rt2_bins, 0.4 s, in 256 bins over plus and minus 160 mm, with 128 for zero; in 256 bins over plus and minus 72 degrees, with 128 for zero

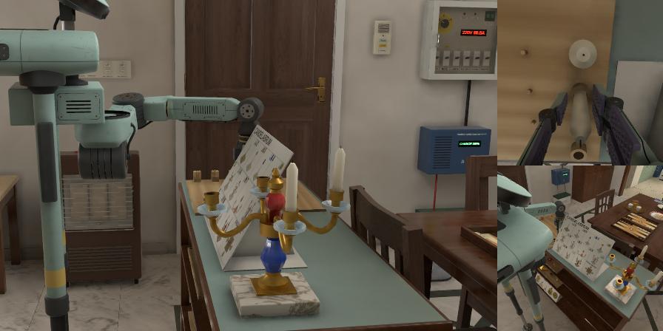R 651 194 54, 0 0 -100, -9 -100 0, 36. Base. Camera 151 -1523 515, 27 94 -21, 96 -27 2

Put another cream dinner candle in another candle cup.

0 128 128 128 128 128 128 232 128 128 128
